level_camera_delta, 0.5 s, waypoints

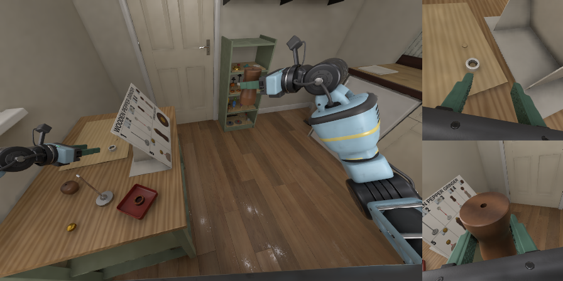R 128 189 479, -65 34 68, 72 0 69, 46. L -505 430 400, 21 61 76, 96 0 -27, 58. Base. Camera 566, 0 69 72, 100 0 0

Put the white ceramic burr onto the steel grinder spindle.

R500500500500500500490 L474580589500500500500 B500500500
